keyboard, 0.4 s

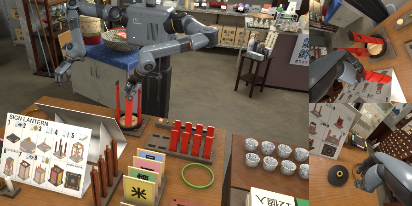R -519 730 1403, -1 100 0, -65 0 -76, 17, tips 17 30 123, 25 64 125, 6 63 125, -13 40 67. L -103 671 1163, -38 82 -44, 26 -36 -90, 2, tips 17 -38 123, 24 -57 125, 6 -56 124, -14 -43 57. Base. Camera 938, 2 51 86, 100 -4 0

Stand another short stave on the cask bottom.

L> a33 f12 w22 i12 e26 l10 x2
